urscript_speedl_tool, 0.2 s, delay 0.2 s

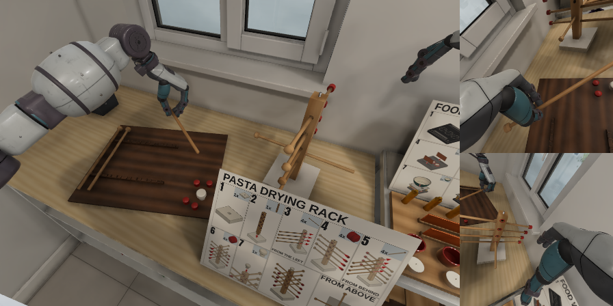R 446 264 415, 0 100 0, -37 0 93, 119, tips 21 -14 152, 30 130 153, 6 130 155. L -201 486 642, -19 98 -11, -86 -22 -47, 5, tips 22 -44 153, 34 -70 155, 9 -69 155. Base. Head 17 48. Camera 687, 0 74 67, 100 0 0

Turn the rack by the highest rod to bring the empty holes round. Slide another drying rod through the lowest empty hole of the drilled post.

speedl(in_tool([0.000, 0.000, 0.000, 0.00, 0.00, 0.00]), a=5) # right
rq_move(0) # right
set_thumb([0.000, 0.000, 0.000]) # right
set_index([0.000, 0.000, 0.000]) # right
set_middle([0.000, 0.000, 0.000]) # right
speedl(in_tool([0.160, -0.189, -0.082, -0.02, 0.18, -0.72]), a=5) # left
rq_move(255) # left
set_thumb([0.000, 0.000, 0.000]) # left
set_index([0.000, 0.000, 0.000]) # left
set_middle([0.000, 0.000, 0.000]) # left
set_base([0.000, 0.000, 0.00])
set_head([0.00, 0.00])
